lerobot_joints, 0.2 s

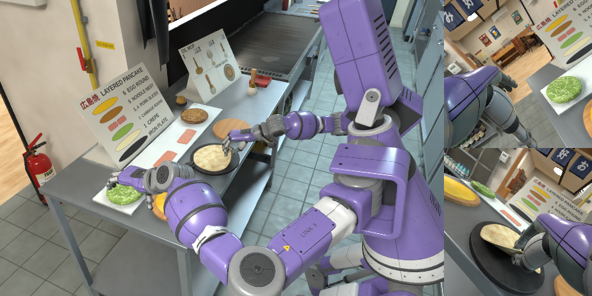R joints 49 48 -39 117 23 -43 32, 541 -132 34, 38 17 -91, 83 38 42, 0, tips 15 42 122, 21 56 125, 4 54 124, -12 52 122. L joints 103 73 -73 107 50 -49 46, 602 336 190, 34 0 -94, -94 0 -34, 96, tips 15 12 123, 21 -106 124, 4 -106 125, -13 -107 122. Torso joints 424. Base. Camera 99 772 824, 37 -71 -60, -88 -47 2
{"right_j1.pos": 49.0, "right_j2.pos": 47.6, "right_j3.pos": -39.1, "right_j4.pos": 117.0, "right_j5.pos": 23.1, "right_j6.pos": -43.2, "right_j7.pos": 31.9, "right_grip.pos": 0, "right_thumb_x.pos": 15.3, "right_thumb_y.pos": 42.2, "right_thumb_z.pos": 122.3, "right_index_x.pos": 21.1, "right_index_y.pos": 55.6, "right_index_z.pos": 125.0, "right_middle_x.pos": 4.3, "right_middle_y.pos": 54.5, "right_middle_z.pos": 123.7, "right_ring_x.pos": -12.1, "right_ring_y.pos": 52.0, "right_ring_z.pos": 121.7, "left_j1.pos": 102.6, "left_j2.pos": 73.4, "left_j3.pos": -73.3, "left_j4.pos": 107.0, "left_j5.pos": 50.2, "left_j6.pos": -48.5, "left_j7.pos": 45.9, "left_grip.pos": 100, "left_thumb_x.pos": 15.1, "left_thumb_y.pos": 12.0, "left_thumb_z.pos": 123.1, "left_index_x.pos": 21.1, "left_index_y.pos": -105.7, "left_index_z.pos": 124.2, "left_middle_x.pos": 4.0, "left_middle_y.pos": -106.2, "left_middle_z.pos": 125.3, "left_ring_x.pos": -12.5, "left_ring_y.pos": -106.9, "left_ring_z.pos": 121.6, "t1.pos": 424.3, "forward.pos": 0.0, "left.pos": 0.0, "turn_left.pos": 0.0}

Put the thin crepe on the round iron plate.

{"right_j1.pos": 48.0, "right_j2.pos": 48.1, "right_j3.pos": -38.6, "right_j4.pos": 117.3, "right_j5.pos": 22.9, "right_j6.pos": -42.3, "right_j7.pos": 32.3, "right_grip.pos": 0, "right_thumb_x.pos": 16.3, "right_thumb_y.pos": 46.2, "right_thumb_z.pos": 121.3, "right_index_x.pos": 20.9, "right_index_y.pos": 49.5, "right_index_z.pos": 122.9, "right_middle_x.pos": 4.3, "right_middle_y.pos": 54.1, "right_middle_z.pos": 123.5, "right_ring_x.pos": -12.1, "right_ring_y.pos": 52.0, "right_ring_z.pos": 121.7, "left_j1.pos": 102.6, "left_j2.pos": 73.4, "left_j3.pos": -73.3, "left_j4.pos": 107.0, "left_j5.pos": 50.1, "left_j6.pos": -48.6, "left_j7.pos": 45.9, "left_grip.pos": 100, "left_thumb_x.pos": 15.1, "left_thumb_y.pos": 12.0, "left_thumb_z.pos": 123.1, "left_index_x.pos": 21.1, "left_index_y.pos": -105.7, "left_index_z.pos": 124.2, "left_middle_x.pos": 4.0, "left_middle_y.pos": -106.2, "left_middle_z.pos": 125.3, "left_ring_x.pos": -12.5, "left_ring_y.pos": -106.9, "left_ring_z.pos": 121.5, "t1.pos": 424.3, "forward.pos": 0.0, "left.pos": 0.0, "turn_left.pos": 0.0}
